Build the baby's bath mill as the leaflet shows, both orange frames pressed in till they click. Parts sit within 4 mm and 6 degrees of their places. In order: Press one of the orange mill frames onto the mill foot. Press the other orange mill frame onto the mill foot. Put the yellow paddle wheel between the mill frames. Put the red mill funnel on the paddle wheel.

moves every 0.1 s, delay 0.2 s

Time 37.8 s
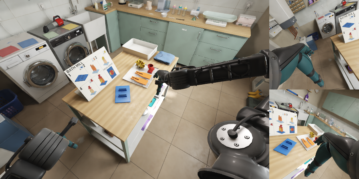C549 R531624367483597516497483599096t515488623i521606624m504606625r487607622e620544311 L427625287506599513594498467096t515512623i521394624m504394625r487393622e417585186

hold
B500498501
B500491505
B500481510
B500471515
B499463520
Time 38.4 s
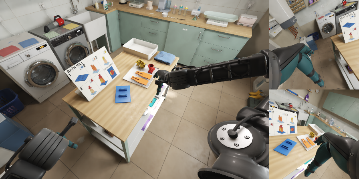C549 R530624366483597516497483599096t515488623i521606624m504606625r487607622e619544310 L426624286506599513594498467096t515512623i521394624m504394625r487393622e415585185

B498455525
B498447528
B497441531
B495436534
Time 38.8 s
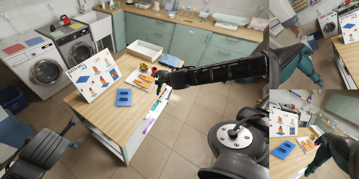C550 R531622370483597516497483599096t515488623i521606624m504606625r487607622e620542311 L427623289506599513594498467096t515512623i521394624m504394625r487393622e415583188

B493433537
B490431539
B488430539
B487431539
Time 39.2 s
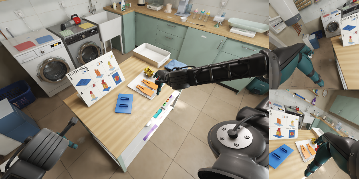C549 R531623369483597516497483599096t515488623i521606624m504606625r487607622e620543310 L428624288506599514595498467096t515512623i521394624m504394625r487393622e416584186

B486433538
B484436537
B483440535
B483445533
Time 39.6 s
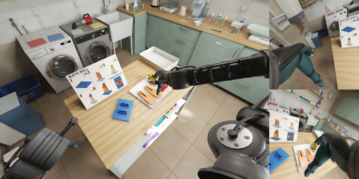C549 R531622371483597516496483599096t515488623i521606624m504606625r487607622e620542313 L428623290506599514595498468096t515512623i521394624m504394625r487393622e416584188

B484452529
B485459526
B487466521
B489473517
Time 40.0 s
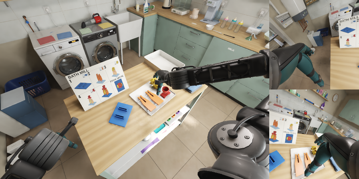C549 R533623368483597516497483599096t515488623i521606624m504606625r487607622e621543310 L429624288507599514594498467096t515512623i521394624m504394625r487393622e416585187

B492482512
B495490507
hold
hold
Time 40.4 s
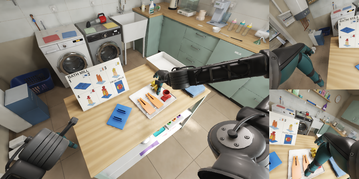C548 R538623367483597516498483599096t515488623i521606624m504606625r487607622e626543309 L433624287507599513594498466096t515512623i521394624m504394625r487393622e420585187

hold
hold
hold
Rm500499500
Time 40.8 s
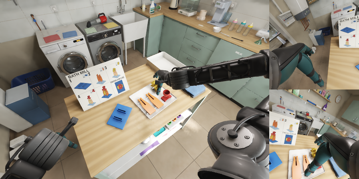C548 R538623366483597516499483599096t515488623i521606624m504606625r487607622e626543309 L432624287507599513594498465096t515512623i521394624m504394625r487393622e421585187

Ri498500500m500488501r500494501
Ri496500500m500457488r500467498
Ri495500500m502442464r502439474
Rm502457455r502445453
Ri498500500m502481466r505471451
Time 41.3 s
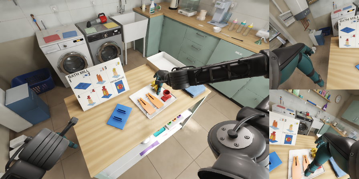C548 R538623366483597516499483599087t515488623i518605624m504575620r487584622e626543309 L432624287507599513594498465096t515512623i521394624m504394625r487393622e421585187

Rr502493473
Rm500498493
Rm500500495r500500495
hold
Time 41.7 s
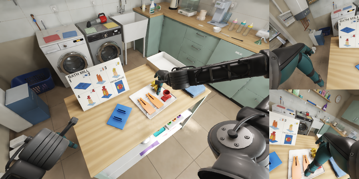C548 R538623366483597516499483599071t515488623i515605624m506544578r490540570e626543309 L432624287507599513594498465096t515512623i521394624m504394625r487393622e421585187

R499500500500499499500
R496500500501497498500
R493499501501495497500
R490499501501493495500
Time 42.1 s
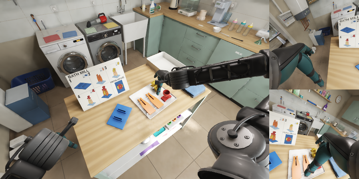C548 R537623366484597516497483599072t515488623i515606624m506544574r490540566e626543309 L432624287507599513594498465096t515512623i521394624m504394625r487393622e420585187

R487498502502491493500
R483499501503489492500
R480498501503488491500
R477498500503486490500
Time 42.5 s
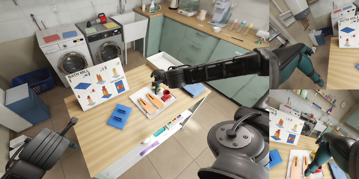C548 R533623367490598517485482597072t515488623i515606624m506544574r490540566e624544313 L432624287507599513594498465096t515512623i521394624m504394625r487393622e421585187

R475498500504484489500
R473498499504482489500
R471497498504481488500
R469497497504480487500
